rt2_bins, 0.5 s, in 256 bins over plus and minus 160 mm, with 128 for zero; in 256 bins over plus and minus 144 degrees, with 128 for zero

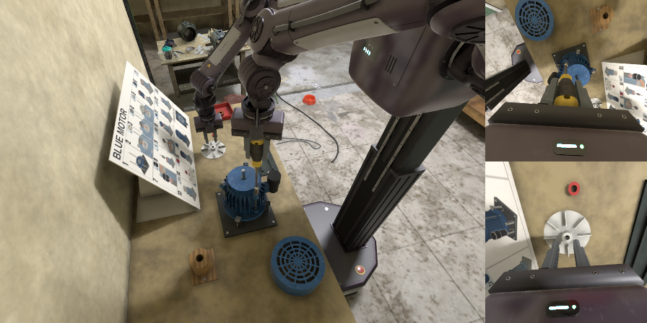R 535 -337 64, 1 0 -100, -100 1 -1, 26. L 450 62 362, 1 1 -100, 92 -40 0, 32. Base. Camera 577 473 821, -14 -65 -75, -97 25 -3

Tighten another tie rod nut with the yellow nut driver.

0 128 128 128 128 128 128 195 125 128 129 128 128 181 255 128 128 128
